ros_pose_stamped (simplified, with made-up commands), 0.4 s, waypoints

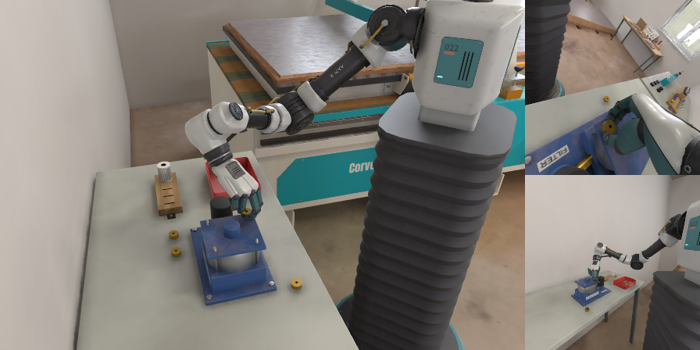R 446 -355 143, -1 0 -100, 17 98 0, 16, tips 15 32 124, 24 64 125, 7 62 125, -10 42 57, -22 42 51. Base. Camera 1114 104 754, -72 -44 -53, -52 86 -1
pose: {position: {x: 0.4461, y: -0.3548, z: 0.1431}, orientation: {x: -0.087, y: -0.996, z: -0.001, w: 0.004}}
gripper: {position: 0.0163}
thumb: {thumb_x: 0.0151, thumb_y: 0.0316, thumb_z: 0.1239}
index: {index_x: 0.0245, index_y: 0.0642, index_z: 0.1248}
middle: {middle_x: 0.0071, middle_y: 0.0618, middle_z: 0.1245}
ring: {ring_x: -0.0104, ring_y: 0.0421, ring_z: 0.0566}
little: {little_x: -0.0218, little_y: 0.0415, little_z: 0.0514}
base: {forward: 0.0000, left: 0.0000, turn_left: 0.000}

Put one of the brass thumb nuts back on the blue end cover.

pose: {position: {x: 0.4433, y: -0.3530, z: 0.1434}, orientation: {x: -0.445, y: -0.896, z: 0.000, w: 0.001}}
gripper: {position: 0.0014}
thumb: {thumb_x: 0.0196, thumb_y: 0.0620, thumb_z: 0.1108}
index: {index_x: 0.0216, index_y: 0.0488, index_z: 0.1198}
middle: {middle_x: 0.0053, middle_y: 0.0486, middle_z: 0.1189}
ring: {ring_x: -0.0097, ring_y: 0.0416, ring_z: 0.0571}
little: {little_x: -0.0210, little_y: 0.0407, little_z: 0.0519}
base: {forward: -0.0005, left: 0.0007, turn_left: 0.000}
